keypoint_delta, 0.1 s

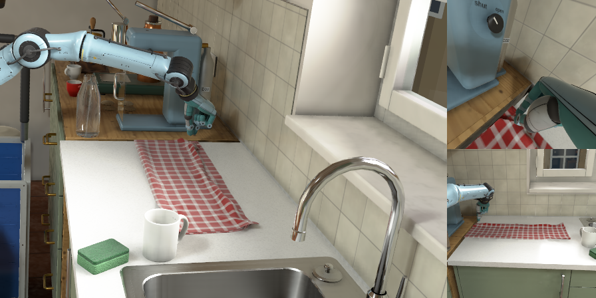R -28 658 1976, -13 98 16, 79 0 61, 0, tips 17 48 148, 20 63 150, 8 52 82, -12 49 73, -26 48 66. Camera 711, 4 34 94, 99 -11 0

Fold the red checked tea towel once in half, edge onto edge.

R497496491491502482527502501t500477500i498522500m500500506r500498504l500500501
